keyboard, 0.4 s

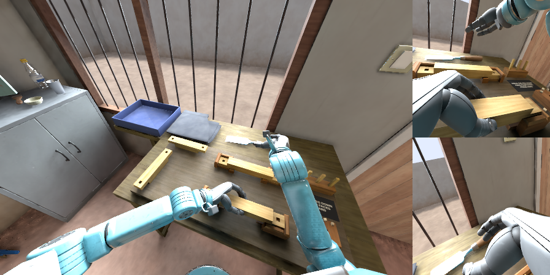R 230 390 398, -33 58 75, 91 0 41, 56, tips 15 11 124, 21 82 125, 4 82 126. L 127 508 196, 75 58 -31, -37 -1 -93, 34, tips 16 -21 124, 21 -70 125, 4 -70 125. Base. Head -9 43. Camera 576, 0 68 73, 100 0 0

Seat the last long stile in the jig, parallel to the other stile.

R> x1 L> f9 w1 x15
